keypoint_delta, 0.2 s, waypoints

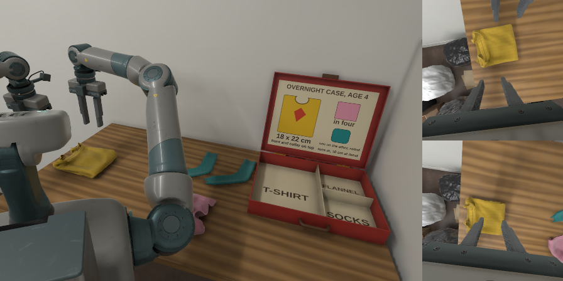R -438 468 963, 0 100 0, 96 0 -28, 51. L -550 470 812, 4 99 13, 96 0 -28, 49. Base. Camera 651, 3 48 88, 100 -6 0

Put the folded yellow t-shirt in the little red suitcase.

R513508492487495503487503503 L500500500 B500500500
